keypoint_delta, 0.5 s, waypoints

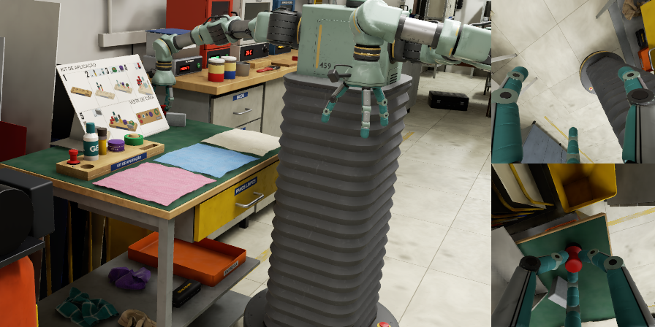R -295 528 2306, 0 100 0, 97 0 23, 20, tips 0 -17 146, 16 9 147, -17 9 147. L 285 317 1341, 0 100 0, -87 0 50, 142, tips 0 82 147, 71 -41 147, -71 -41 147. Base. Camera 1382, 2 31 95, 100 -6 0

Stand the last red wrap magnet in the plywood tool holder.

R509433486514501502485501496t500512495i482491491m518492491 L500500500500500500500500500 B500500500
